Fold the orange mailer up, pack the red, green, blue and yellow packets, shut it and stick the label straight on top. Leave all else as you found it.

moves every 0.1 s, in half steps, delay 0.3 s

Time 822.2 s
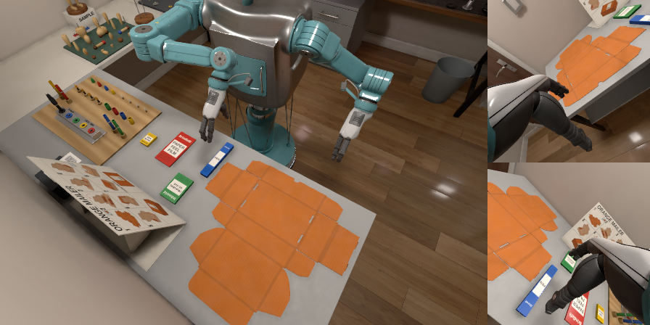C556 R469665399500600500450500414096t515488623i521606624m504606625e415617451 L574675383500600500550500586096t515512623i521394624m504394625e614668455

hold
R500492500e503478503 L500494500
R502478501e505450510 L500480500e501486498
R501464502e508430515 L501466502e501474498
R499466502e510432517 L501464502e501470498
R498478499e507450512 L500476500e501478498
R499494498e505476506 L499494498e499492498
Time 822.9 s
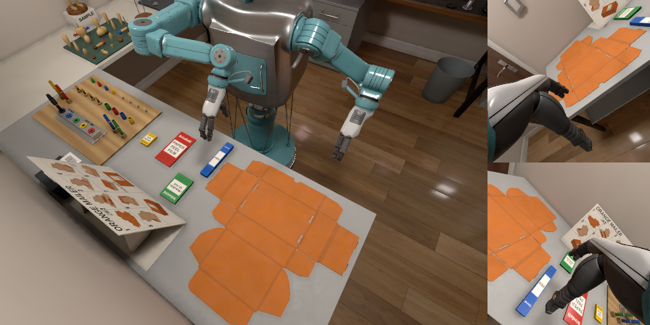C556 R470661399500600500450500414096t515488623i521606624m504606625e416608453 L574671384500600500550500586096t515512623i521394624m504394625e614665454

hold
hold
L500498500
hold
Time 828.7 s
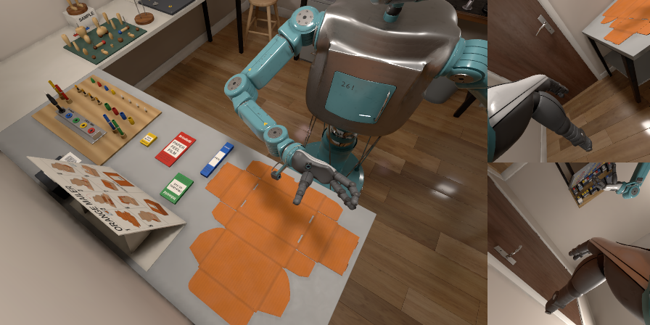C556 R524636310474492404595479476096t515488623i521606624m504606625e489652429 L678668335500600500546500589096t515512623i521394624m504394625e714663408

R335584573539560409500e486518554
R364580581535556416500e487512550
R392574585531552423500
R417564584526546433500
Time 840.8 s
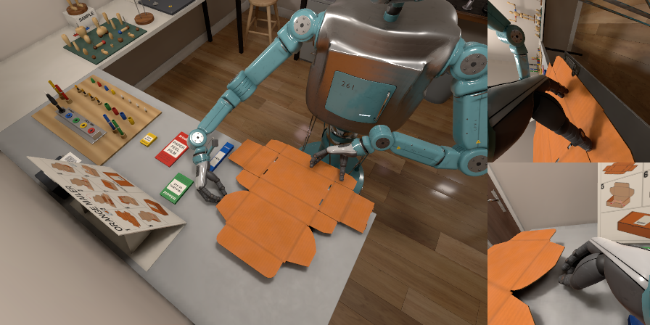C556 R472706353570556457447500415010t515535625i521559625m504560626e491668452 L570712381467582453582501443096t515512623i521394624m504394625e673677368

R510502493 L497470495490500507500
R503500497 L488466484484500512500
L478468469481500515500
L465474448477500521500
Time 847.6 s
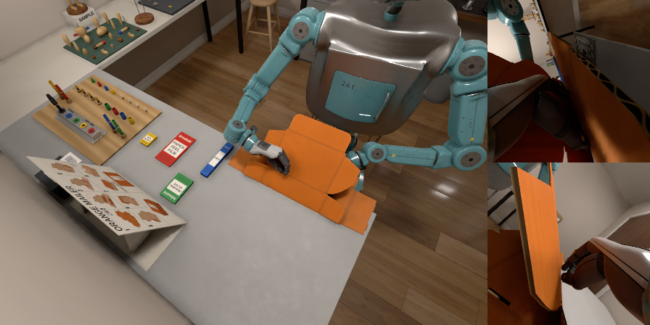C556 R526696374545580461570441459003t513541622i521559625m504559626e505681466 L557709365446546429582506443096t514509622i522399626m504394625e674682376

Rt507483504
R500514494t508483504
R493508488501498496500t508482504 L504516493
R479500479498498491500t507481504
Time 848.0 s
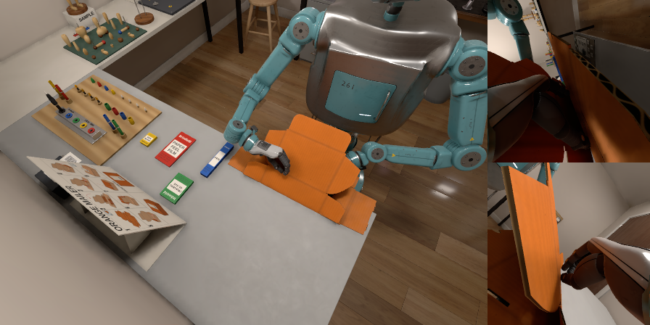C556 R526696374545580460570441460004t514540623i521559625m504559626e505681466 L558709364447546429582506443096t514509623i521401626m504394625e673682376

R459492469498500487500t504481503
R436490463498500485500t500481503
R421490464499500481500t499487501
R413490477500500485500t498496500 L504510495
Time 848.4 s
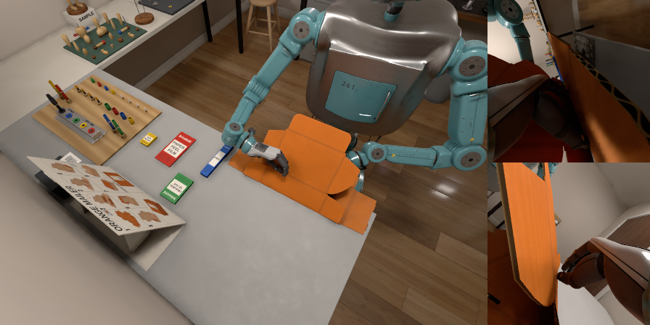C556 R522695370549577460567437461013t522531626i521559625m504559626e504681461 L558709364447546429582506443096t514508623i521401626m504394625e673682376

R407490496502500492500t498501500 L504502495502498494500
R406488516502500501500t497505499 L506490493507498492500
R405484535500502508500t496511499 L506478493512498489500
R409484547496502513500t497512498 L503466490517498486500t500501501i501503501
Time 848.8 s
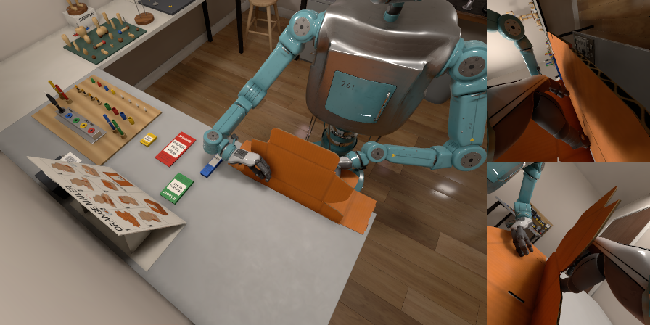C556 R504692365557572460561431461024t519520627i521559625m504559626e498674449 L558709364448546429582506443094t516507623i522404626m504394625e673681375

R416484553496500515500 L503460484524500482500t497503500i498489498
R443484559494502519500t499506499 L502462480529502479500t497503500i498485497
R486486569491504524500e489508595 L502462480529502477500t497503500i498487497
R524486582487504530500 L503468484524502482500
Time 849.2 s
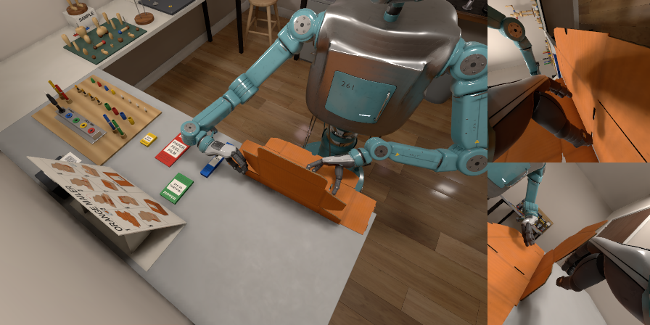C556 R485689374551575459565435462012t516532625i521559625m504559626e490666451 L559703362454560435583504445093t518509624i524408628m504394625e671675365

R544484586485502531500 L502478492516502488500t499501500i499498499
R547486576485502529500 L501490496508500494500
R537490561489502524500
R524494538492500514500
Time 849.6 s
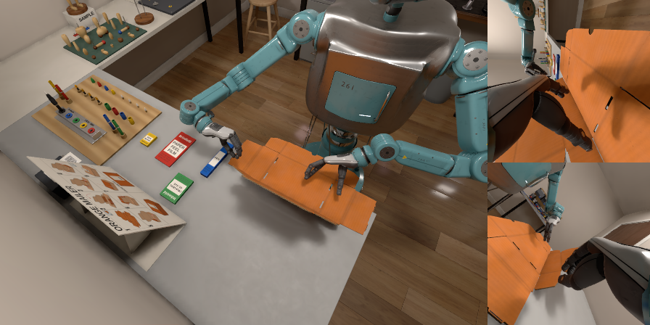C556 R486686390533580450577446465010t515535625i521559625m504559626e490669475 L560697359461575447583503444096t515512623i522395625m504394625e667666354

R510498515
hold
R500502500501500498500
hold
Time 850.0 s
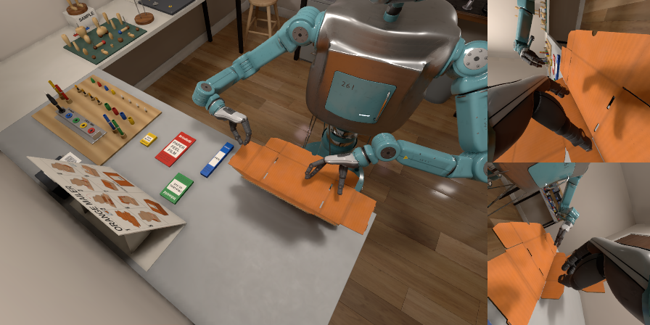C556 R491684399523580445583454468009t515535625i521559625m504559626e495669488 L560696359462576448583503444096t515512623i521398625m504394625e666666354

hold
hold
hold
R500502500
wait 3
B496498497
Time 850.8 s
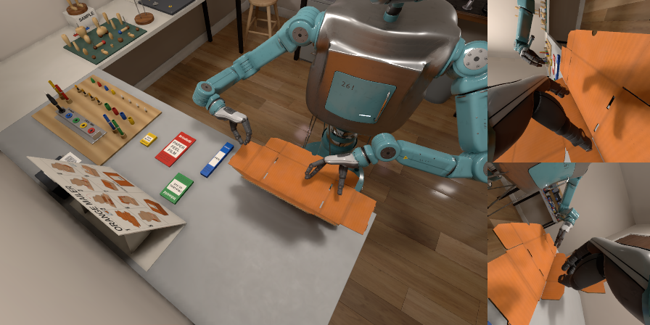C556 R491684399524580445582453467009t515535625i521559625m504559626e495670488 L560696359462576448583503444096t515512623i521398625m504394625e666666354

B484494490
B469489482
L501498504500500500500 B458486475
B455485473
B461487477
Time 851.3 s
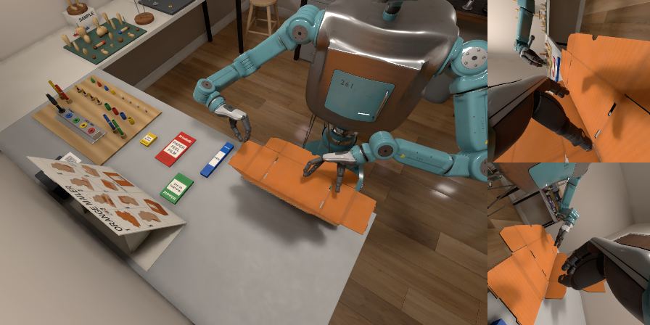C556 R490685409522580445581454465009t515535625i521559625m504559626e497670498 L558697367461576449581503442096t515512623i521398625m504394625e664666359

B474491484
hold
L499502496
hold
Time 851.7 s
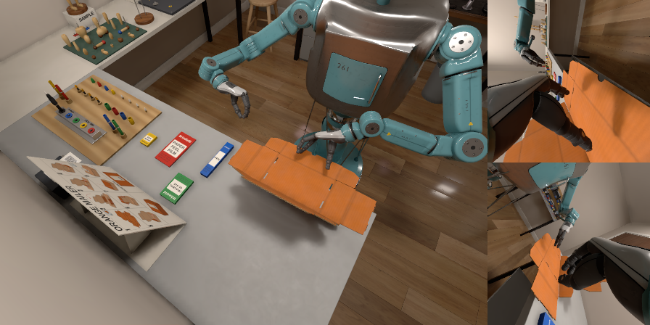C556 R490684436518580443579453460009t515535625i521559625m504559626e503670523 L555696389457576452577503436096t515512623i521398625m504394625e660666373

hold
hold
hold
R501500496501502498500 L501500498502498501500i500498499m500501500
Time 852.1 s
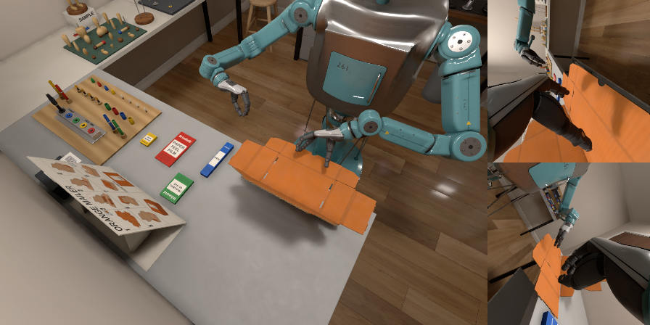C556 R490684435518580443579453460009t515535625i521559625m504559626e503670523 L554697388457576452577503436096t515512623i521398625m504394625e660666373

R509502484504510495500t500494500i501506500m500505500 L506498500507490506500t500498501i500499500
R520504466510522488500t500488500i501511500m500511500 L513494500513480512500t500494502i500502501m500502501
R533508443518534482500t500484500i500516500m500513500 L521492498522468519500t500499500i500498499m500501500
R542510427524544476500t500482500i500518500m500514500 L526490495526460524500i500497499
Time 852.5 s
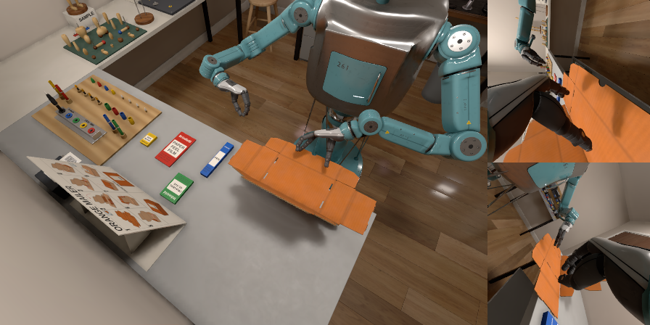C556 R490685434518581444577453457011t515534625i521560625m504560626e503670523 L555696388457577452579506439096t515512623i521399626m504394625e661666374

R546510420524550474500t500482500i500518500m500516500 L528490496530454527500
R547510418522552473500m500514500 L528488496529454529500
R547510418522552473500 L530488496529454529500
R545510417523550471500e516530444 L530490496530454527500
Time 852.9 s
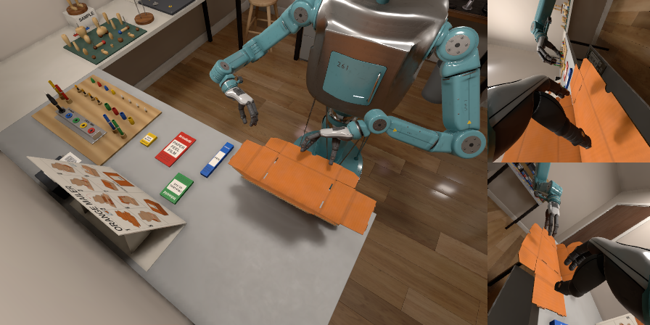C556 R499687420516586452552452429049t515514625i521580625m504577626e505673520 L560694388457578455589529466096t515510623i521399626m504395625e671675384

R545510417522550473500e531542423 L528490498530452527500
R545510417524552474500m500501500e543546410 L528490498530452527500
R545510417524552474500e552542399 L530490496530454527500
R545510417522552473500e561534391 L530492496527454529500
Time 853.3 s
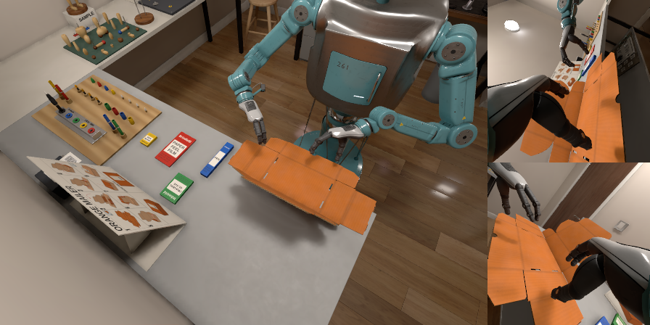C556 R508690403517591462513459409064t515507625i521587625m504586626e509679509 L566692387456579458586551505096t515511623i521397625m504395625e678684405

R544510419524552474500e566524388 L529502500520458531500
R543512423524550474500e552508394 L526514503509466532500
R540522433519540478500e524494424 L523526507495478532500
R535534444513530485500e504488449 L519534508481486528500e481470653
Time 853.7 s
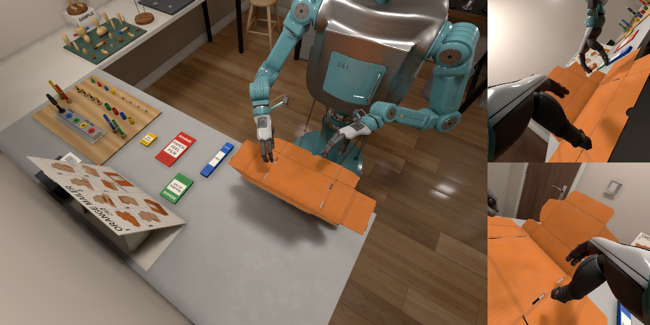C556 R518692386523593471471478407065t515507625i521587625m504587625e521687486 L572690387452578459565563543096t515511623i521397625m504395625e680689431

R529544458509522490500e494488471 L513536514482494520500e456464643
R525554472506512495500e486490490 L506526514489500509500
R519550485e482494503 L502512507
R508526494
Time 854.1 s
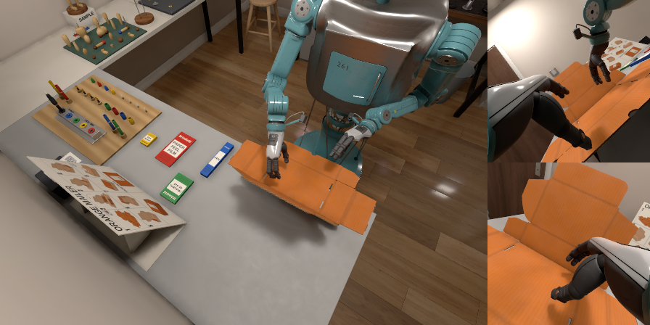C556 R526698374528593475447494415065t515507625i521587625m504587625e523685474 L576696388444563447546577544096t515511623i521397625m504395625e676683462

R502506499499500498500
hold
R499500502500500500500
hold
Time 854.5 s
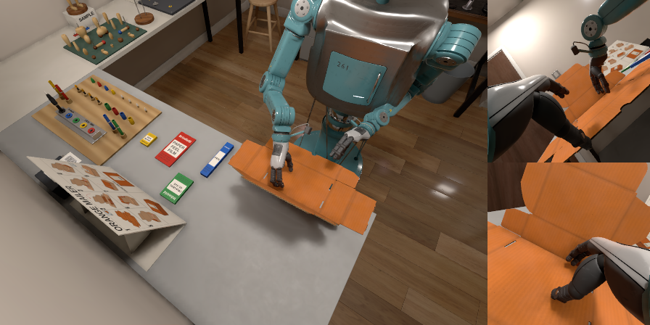C556 R529705372529593476446495416065t515507625i521587625m504587625e521684474 L576698389443562446545579542096t515511623i521397625m504395625e672681468

hold
L500498500
hold
hold
hold
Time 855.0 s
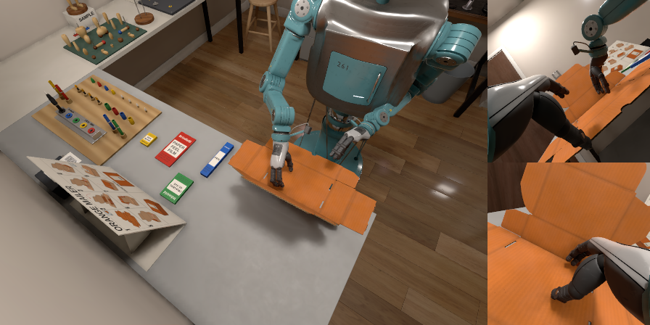C556 R529705372529593476446495416065t515507625i521587625m504587625e521684474 L576697389443562446545579542096t515511623i521397625m504395625e672681468

hold
Le510504488
hold
Le523508469
R500500500 Le535510450
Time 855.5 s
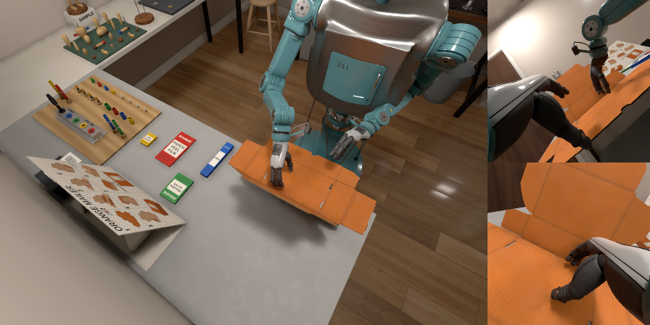C556 R529705372529593476446495416065t515507625i521587625m504587625e521684474 L576697389443562446545579542096t515511623i521397625m504395625e673682467

Le542512435
R502502501 L501502498e538510432
R502508501 L502514501499500504500e528506446
R502516501 L502528501496500505500
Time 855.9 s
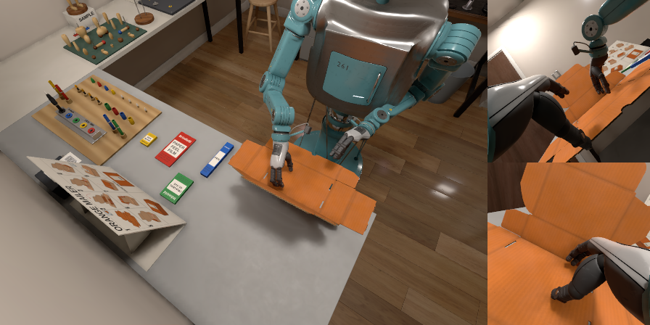C556 R529705372529593476446495416065t515507625i521587625m504587625e521684474 L576697389443562446545579542096t515511623i521397625m504395625e680684457

R502522501 L497542497494500507500
R500520500 L493544488494500507500
R500518500 L488524478496502505500
L481498472
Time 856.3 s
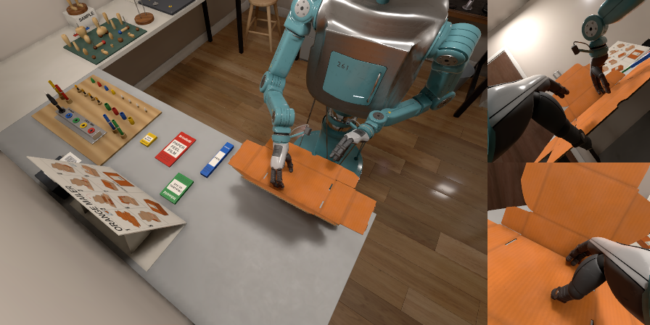C556 R529707372529593475446494416065t515506625i521587625m504587625e522684475 L576702388441558444542581540096t515511623i521397625m504395625e684685446

Rt499501500 L485474479500500500500
L491456487
Rt499502499 L492446485502500499500e477502535
R502518501m499501500 L486442477503500497500t500498501e480508505
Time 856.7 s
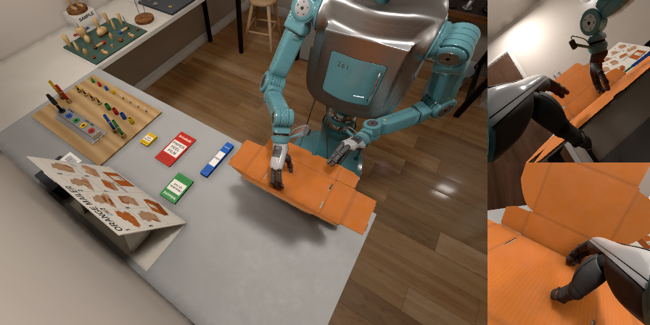C556 R529707372529592475446495416066t516506625i521587625m505586625e522684475 L573703384439556444541583538096t515511623i521397625m504395625e681687441

L479448473506500493500t500496502e489512451
R501518502t497501500 L474462474512504487500t501493503e494512405
L468474474518506480500t502490503
Rt496501501 L462486472525508472500t503489504
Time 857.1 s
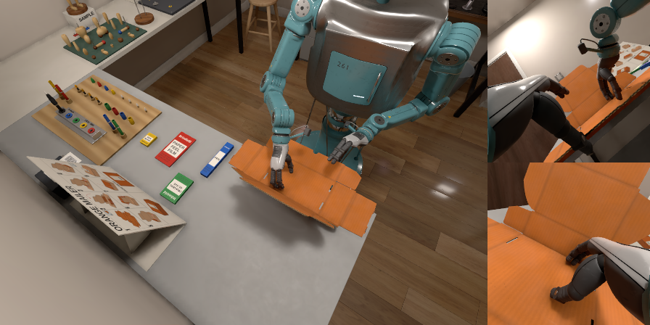C556 R529708372529592475446494416065t517507624i521587625m504588625e522684475 L571692380441559445543581540096t514517621i521397625m504395625e678689441

Rm499499501 L459494469529508465500t503488504
Rt495500500m500498501 L459502469530508463500t503489504
Rt495499500 L458508471530508463500t503490504
Rt494498500m500497501 L458512471530508463500t503490503
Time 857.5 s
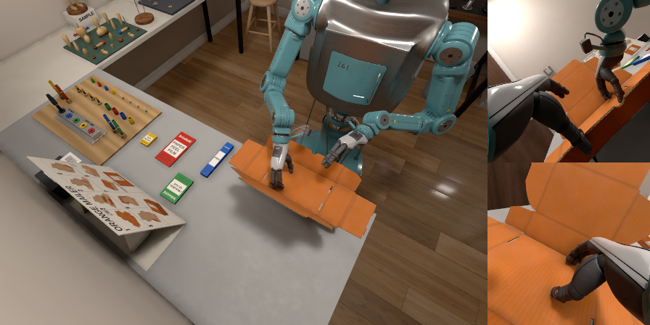C556 R529708372529592475446494416064t517508624i521587625m504589625e522684475 L565689374451577459559564550096t514513622i521397625m504395625e672689415

L460516474530508463500
Rt493498500m500497501 L463522477530506463500
Rm500497501 L467530486528504460500t502495502
L475542499528502460500e430474467
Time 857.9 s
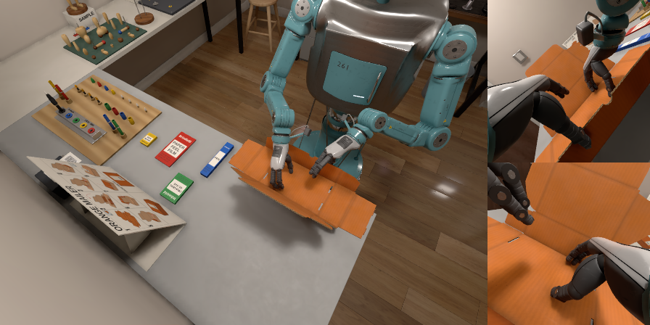C556 R529707372529592474445494416064t517508625i521587625m504588625e522684475 L557692370473594480576534556096t515508624i521397625m504395625e655686397

Rt493497499m500497500 L486552513525500465500t501496501e451478475
L496554522517500476500
Rt492497499m500497500 L503548526511498484500t500498501
L508536531t499500500
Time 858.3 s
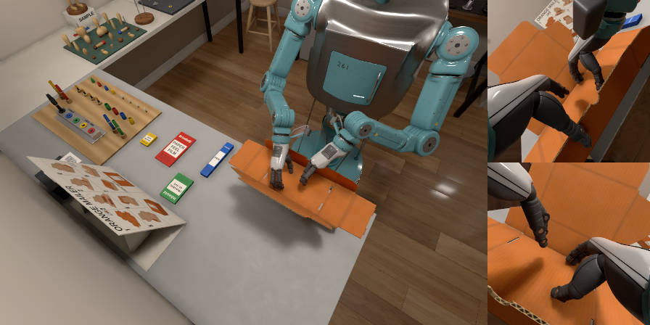C556 R529707371529592474445494417064t517508625i521587625m504588626e522684475 L553699371498600499582502557096t517507625i521397625m504395625e641680390

Rm500497501 L509526532t499501500
R501516504t492497500 L509524526501500498500t500501500
R501510504m501496501 L508520517t500502500
R498496506502498499500t492496499 L507518510t499502499
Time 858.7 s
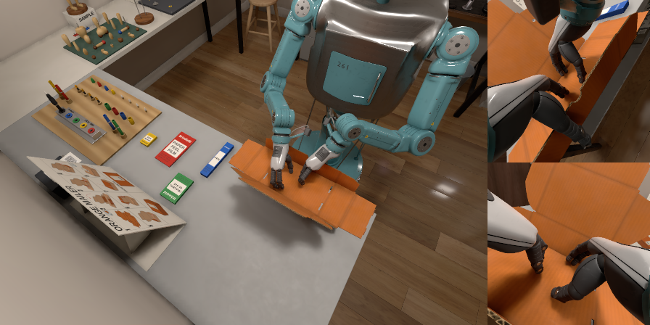C556 R529707371529592474445494417064t516508624i521587625m504587625e522685475 L555706378505600504582493557096t516507625i521397625m504395625e640682393

R490478514502498494500t493496499m500497500 L506520508m501503501
R471454529495500488500t497498499m500500499 L503520505
R456438545493500481500t505501500m499502499 Lm502506502
R449436560492498477500t506502500m500503499 L503518503m503507502
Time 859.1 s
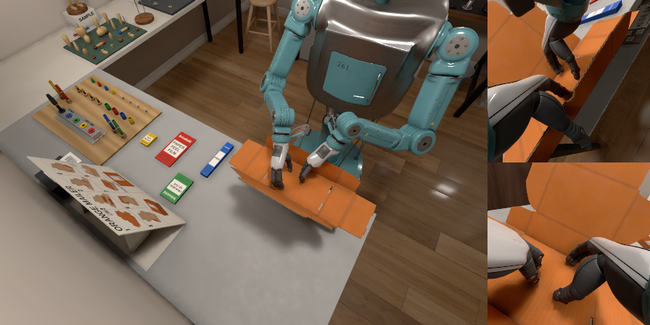C556 R528705373531592476446496416065t509505624i521587625m505584626e521684475 L556708380504600503582495557096t515511623i521397625m502391624e642684394

R446442570491498474500t506502501 Lm503508502
R449450581490500476500 Lm504508502
R454460587488500478500 Lm504509503
R458476588488500478500 Lt500499500m504510503
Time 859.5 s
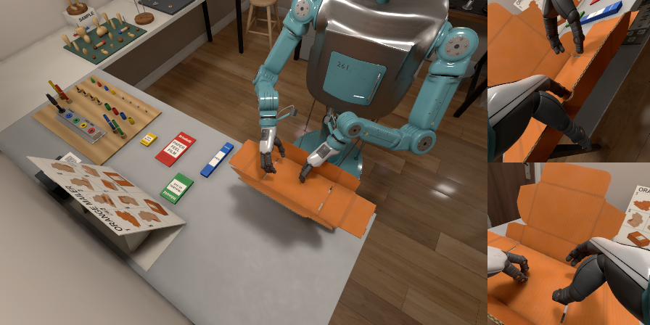C556 R519692385544585470446499416065t514506624i521587625m504586625e513682486 L556708380503600502582497558096t515511623i521397625m502391624e643684395

R462500587488500478500 Lm503510503
R470534583486498477500 Lt500500499m503510502
R476554574485498479500 Lt500501499m502509502
R481554559489500482500 Lt500502499
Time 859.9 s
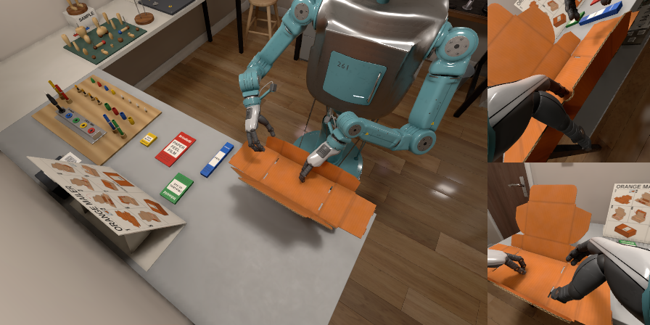C556 R510686404557573463445500416065t515507625i521587625m504587625e509680508 L556708380502600502582497558096t515511623i521397625m505394625e643684395

R487538538493502488500 Lt500503499
R493520517
Lt500501499m500506502
Lm500505502
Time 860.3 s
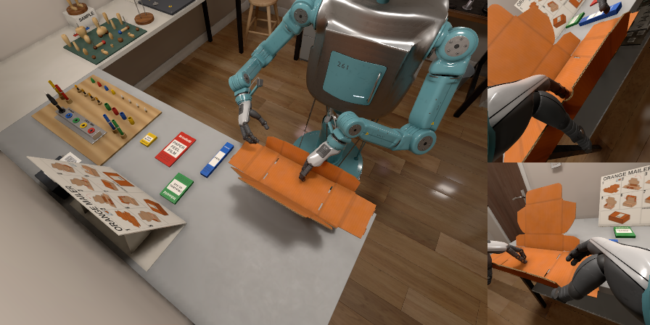C556 R507695416566562457445499416065t515507625i521587625m504587625e516680523 L556708380502600502582497557096t515514621i521397625m505397625e643684395

hold
Lt500500501
Lt500500501m500504502
R501500496
Lt500499500m500503502
hold
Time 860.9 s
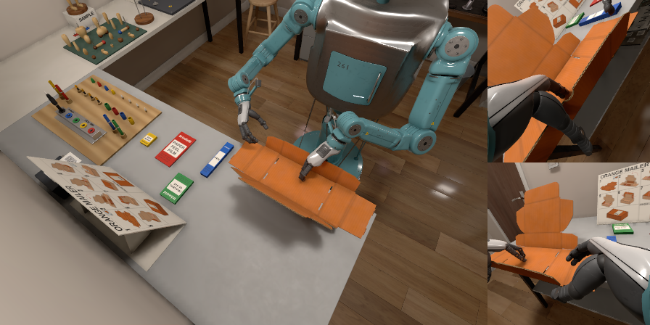C556 R506696417566562457445500416065t515507625i521587625m504587625e516680524 L555708381502600502582497557096t515516621i521397625m505397625e643684395

R499502498 Lt500498500
Lm500503501
Ri500498500m500498500 Lt500499500m500502501
R505508497500502500500t500506500i500495500m500495500
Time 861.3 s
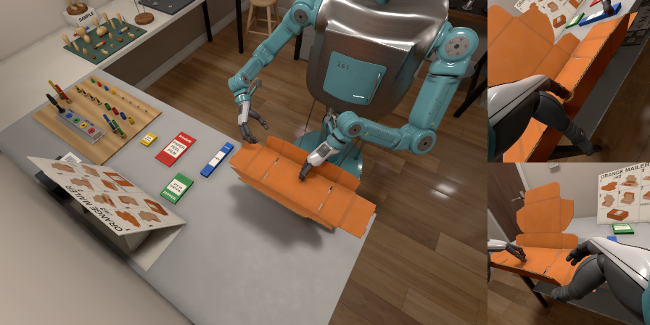C556 R507696417566562457445500416065t515507625i521587625m504587625e516680523 L555708381502600502582497557096t515516620i521397625m504397626e643684395

R511518497500504500500t500510500
R515534490500504500500i500495500m500495500
R516544482500504500500t500503500i500495500m500495500 Lm500501501
R519540470t500502500i500495500m500495500
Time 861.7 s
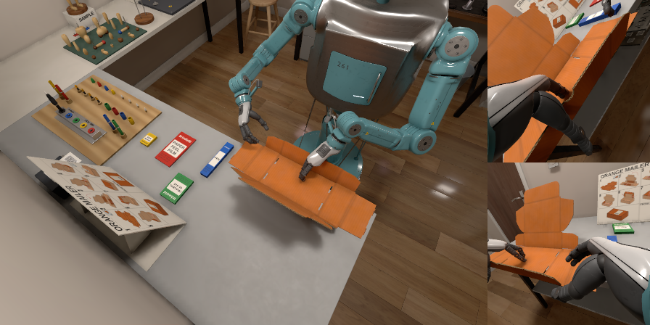C556 R508698416565562456444500417057t515511625i521583625m504583625e518680523 L555708381502600502582497557096t515516620i521397625m504397625e643684395

R524526461t500503499i500497500m500499500 Lt499500500
R514510452503500503500t500500499m500499500
R500496442507500506500t500503500i500497500m500498500
R492486433507500510500t501509499i500493499m500495499 Lm500501502
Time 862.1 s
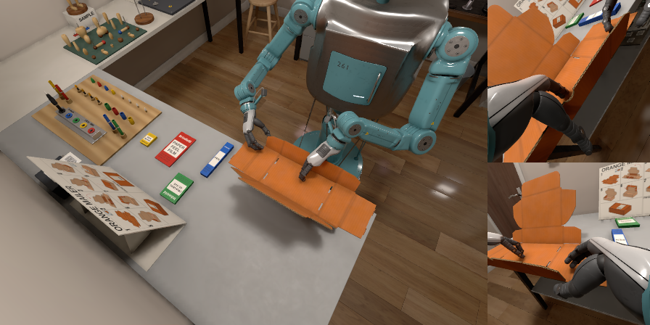C556 R512705411564562455443500418047t515516625i521578625m504578625e522684519 L556708381502600502582497557096t515516620i521397625m504397625e643684395

R494484427511500514500t501513498i499491498m500495499 Lm500500502
R510484428510498515500t501499500i500502500m500501500
R528488431509496513500
R546496443505488510500t500492501
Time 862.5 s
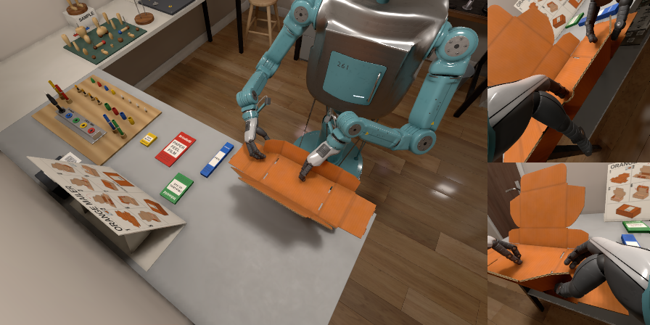C556 R512703397560568459443500418036t515521624i521571624m505574624e518686505 L556708381502600502582497557096t514516620i521397625m504396625e643684395

R560502457503480505500t501494501
R563506477502476501500 Lt501500501m501499501
R559508492500476500500
R548510501500482500500t502499500
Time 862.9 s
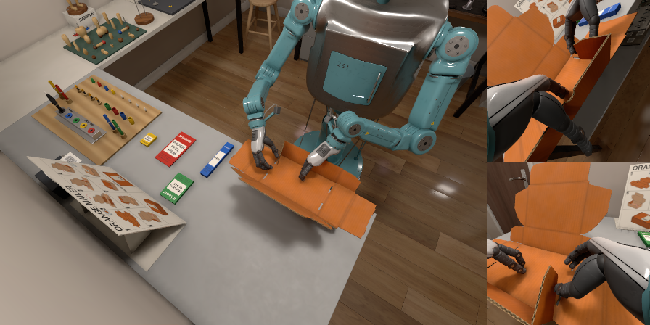C556 R521702386558574467451500413046t514516624i521576625m504577625e518686492 L555708381502600502582497557096t514516620i521397625m504397626e643684395

R534508506500486500500t502500500
R515506504t501501500 Lm500498501
R500504500 Lt499498500
R476500497501510498500
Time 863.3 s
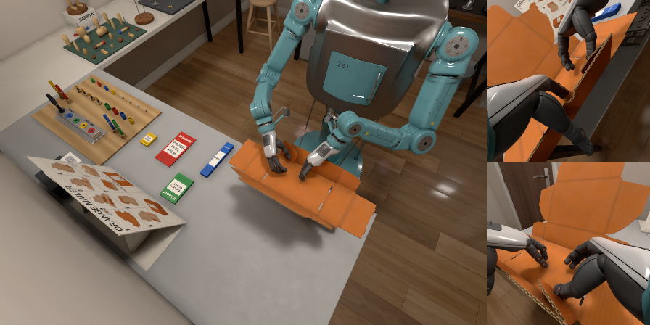C556 R532704386562575476463500407047t515515625i521576625m504577625e519686490 L556708381502600502582497557096t515516621i521397625m504396626e643684395

R449492496500522500500 Lm501498500
R429492507498528499500
R421494521499528498500
R415498534496522493500t499500500
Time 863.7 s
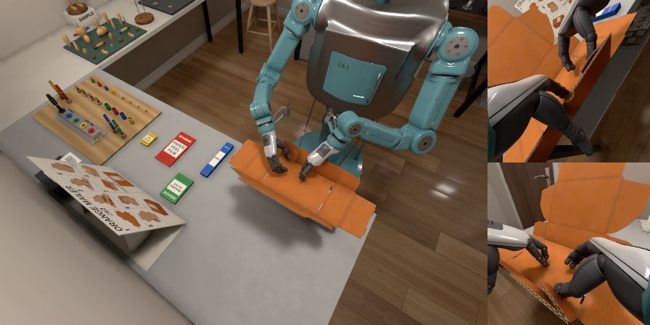C556 R527703385561574472458500409045t516516625i521576625m504577625e518686491 L556708381502600502582497557096t515516620i521397625m504396625e643684395

R414500539493514488500e486492542 Lm500499501
R406502531490508485500
R397502516488502484500t500501500
R397508489491500487500 Lt500499500
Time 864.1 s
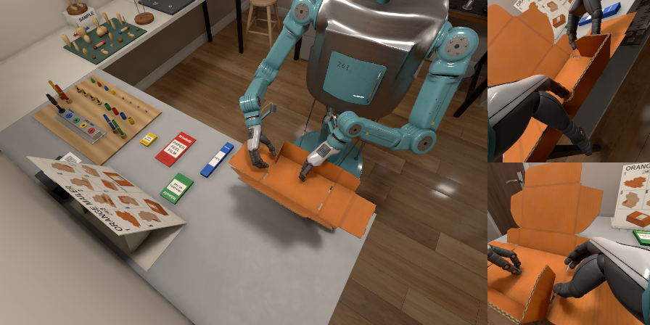C556 R510702392559570460444500417046t515516625i521576625m504577625e516685498 L556708381503600502582497557096t514516620i521397625m504395625e643684395

R408520465496500493500
R439528453
R474530455 Lm500499502
R505522460 Lt500499501
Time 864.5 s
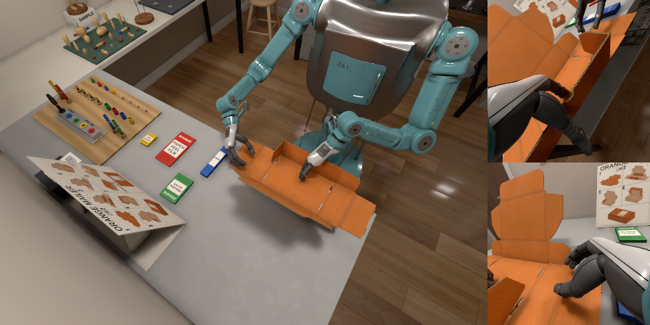C556 R489703390565562455443500418045t515517625i521576625m504577625e508680493 L556708381503600502582497557096t514516620i521397625m504396625e643684395

R528510467
R545500482501502502500
R552492499503502505500 L502520499
R556482514506500508500
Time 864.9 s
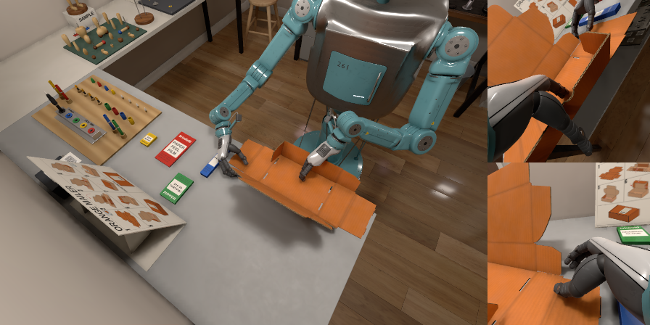C556 R489707382565562455443500418045t515517625i521577625m504577625e509679484 L556708381502600502582497557096t514516621i521397625m504396626e643684395

R560472524509500511500 Lt501499500m501498501
R568472516511500514500
R570476502511502514500 Lm501497500
R567486484507512510500i500498500 Lt500499500
